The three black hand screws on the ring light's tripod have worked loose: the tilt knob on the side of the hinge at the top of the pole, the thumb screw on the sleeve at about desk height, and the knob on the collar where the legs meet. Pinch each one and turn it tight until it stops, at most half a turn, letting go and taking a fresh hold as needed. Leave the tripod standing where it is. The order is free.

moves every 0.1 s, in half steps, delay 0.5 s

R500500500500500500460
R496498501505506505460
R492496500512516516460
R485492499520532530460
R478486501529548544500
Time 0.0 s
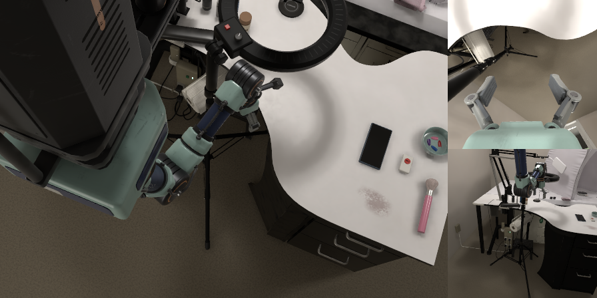C570 R533810395510599507544502410096e480778337

R472480503532558556500
R472474503530558565500
R475468506527558570500
R477462506522556575500
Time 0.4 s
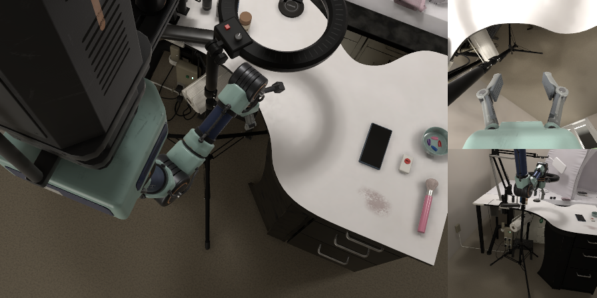C570 R532809396502599512535511407069e481778336

R479456505519552580500
R485450506516548583500
R487444505512544585500
R491440506510538586500
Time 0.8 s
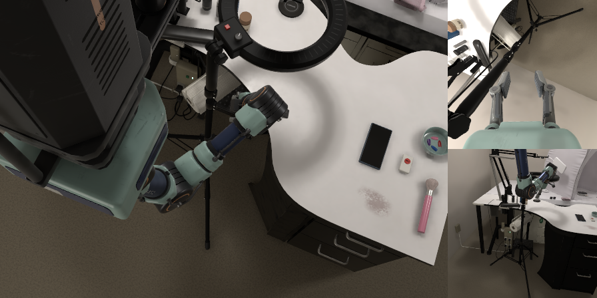C570 R526804396472588540484536408048e483778332

R495442505510532584500
R499448504510526574500
R500462502508518558500
R500474502504512542500
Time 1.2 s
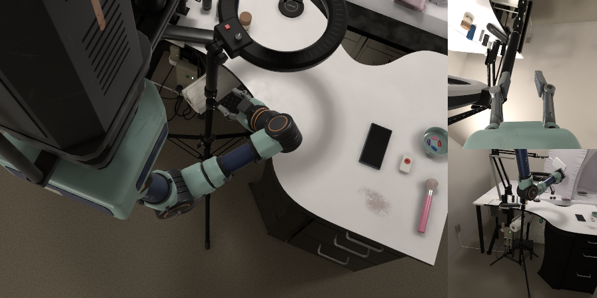C570 R522794398449556565433521429048e484778328

R500484502504506524500
R500494500502502510500
hold
hold
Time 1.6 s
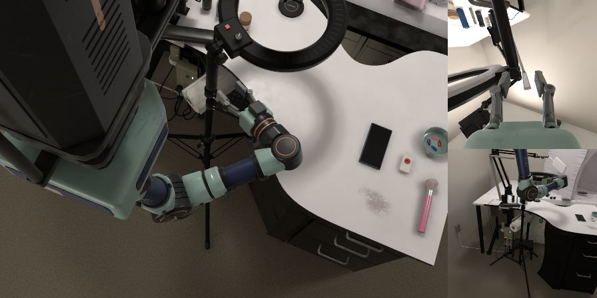C570 R521782398443519580418480447048e483779325

hold
hold
hold
R494506508495502512500
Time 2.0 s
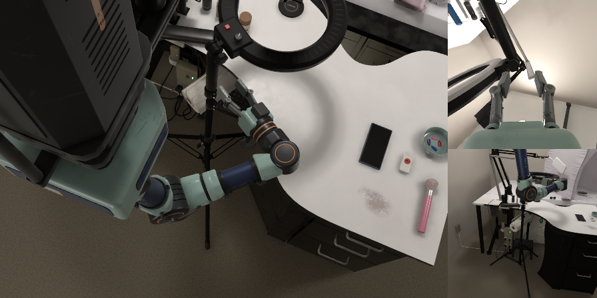C570 R521779398444509583420468450048e482779325

R486510518488502526500
R487512540483504541500
R494512559483508549500
R493510563487506538500
R487506557491504523500
R484500545
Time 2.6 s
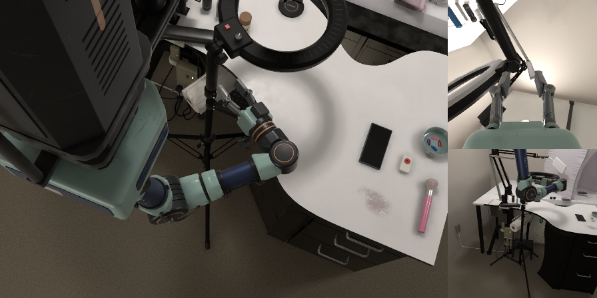C570 R520780400445508583422461451048e481779325

R483500531499502502500
R489500521
R491500513
R496500507
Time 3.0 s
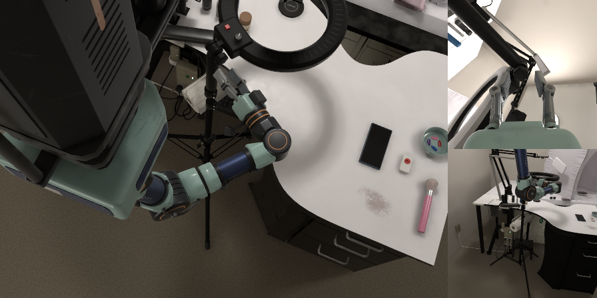C570 R518782412446501584436435459048e482779327

hold
hold
hold
R500500500500500500460
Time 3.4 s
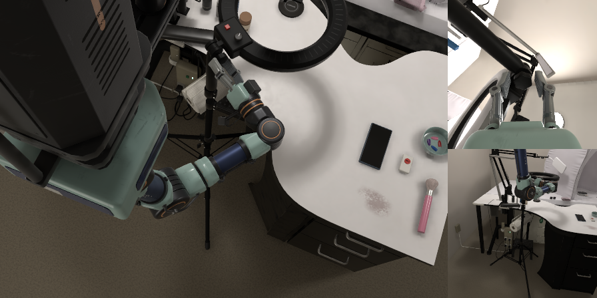C570 R515782418447500585437433461048e481779329

R500500500500500500460
R500500500500500500460
R500500500500500500460
R502500500500500500464
hold
R500500500494500510500
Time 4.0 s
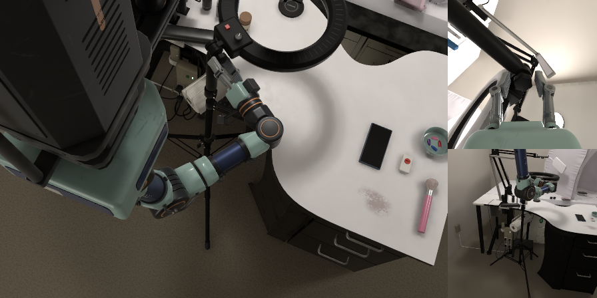C570 R514783419447500585437433461048e481779329

R500500500482500529500
R500498498471500548500
R500496498463500558500
R500496500460502565500
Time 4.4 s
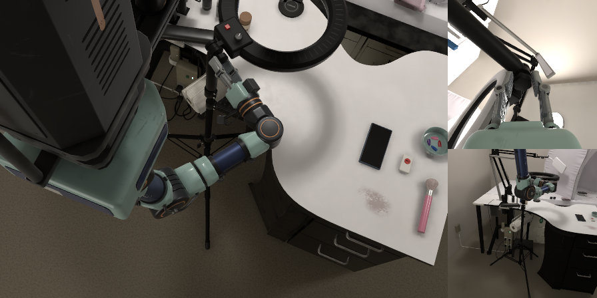C570 R514782419447500585437433461035e481779329

R500496500458502566500
R500496500459500568500
R502496500460500563500
R502498500464500556500
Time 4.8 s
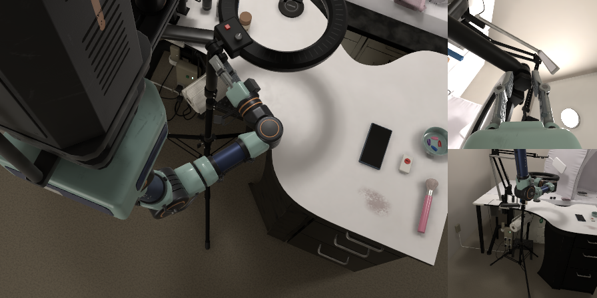C570 R514782419447500585452418470035e480779328

R502498500471500548500
R502500500475500541500
R502502500479502532500
R502502500485502522500
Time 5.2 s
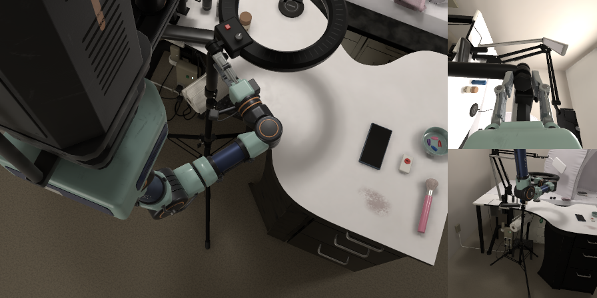C570 R514781419447500585498400499035e480779328

R502502500490502517500
R502504500493500512500
R502504500494500510500
R500500500500500500500
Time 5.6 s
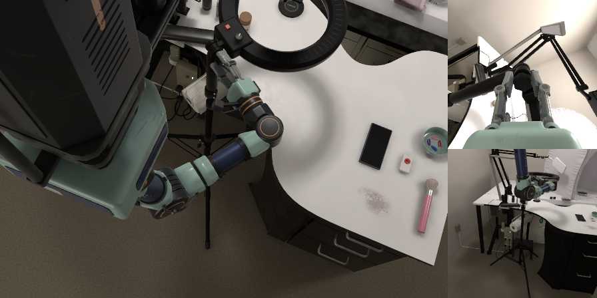C570 R514780419446500584534408522035e480779328

hold
hold
hold
hold
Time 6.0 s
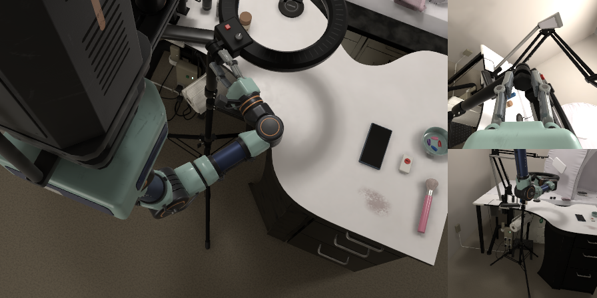C570 R514779419446500584545415529035e481779329

R500500500500500500510
R500500500500500500506
hold
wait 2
R504500493
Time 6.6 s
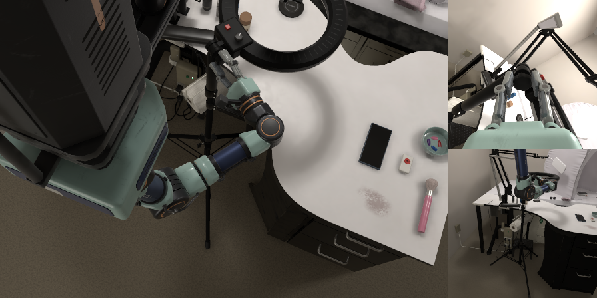C570 R514779419446500584545415529035e481779329

R512500483
R521502468499502496500
R528506456497504488500
R531522449489510470500
R529544450476520444500
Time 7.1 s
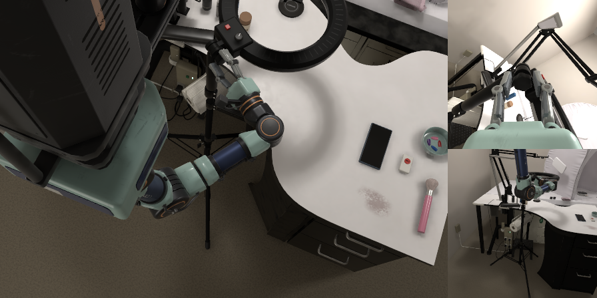C570 R514779419446500584545415529042e481779329

R522558454466522426500
R517566461457520418500
R510566467453514417500
R503562468449506418500
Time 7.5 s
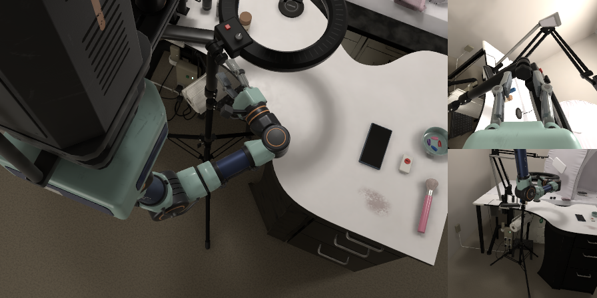C570 R519781411449505586540413529042e481779327

R496556468445498417500
R490554465443492419500
R482550461440484424500
R479548458437476427500
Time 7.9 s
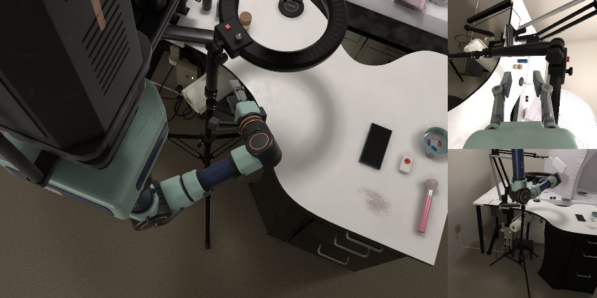C570 R524793401477550584496413550042e471781321

R479546456436472431500
R478544452433470434500
R478540452434470440500
R479534456441474451500
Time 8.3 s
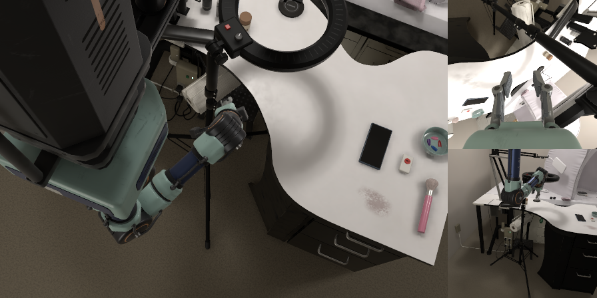C570 R523806394516581556452456576042e459781314

R483526463451480460500
R488516474464486472500
R492508485480494484500
hold
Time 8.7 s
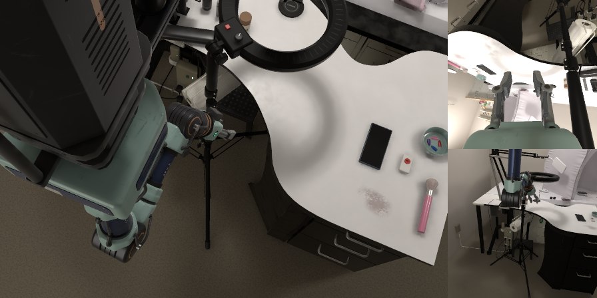C570 R518816384551583522431525568042e457779303

hold
hold
B501501500
B505506503
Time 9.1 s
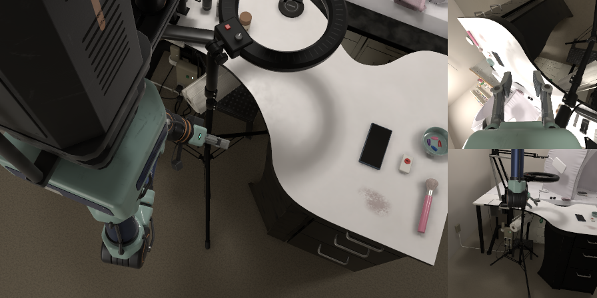C570 R514821377570571505435562544042e461779298

B513515507
B523526511
B530535514
B536541517
B538544519
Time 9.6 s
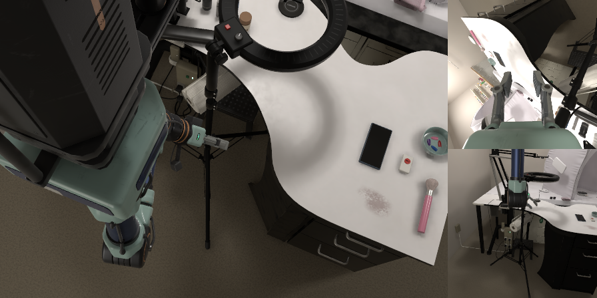C570 R514821377571570504435563543042e461779298

B539546519
B539545519
B535541517
B531536515
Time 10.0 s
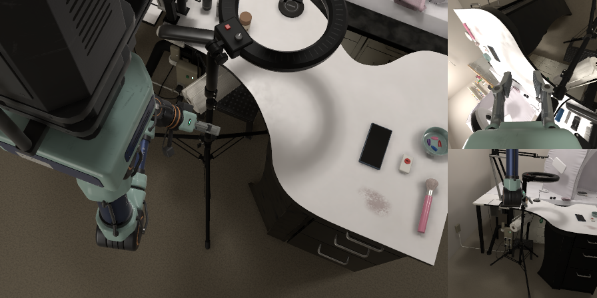C570 R506821390571570507434563541042e456779310

B524527512
B515517508
B506507503
hold
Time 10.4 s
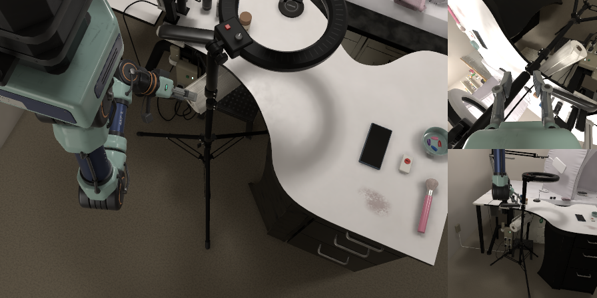C570 R489821416570570511432563537042e444779333

hold
hold
hold
hold
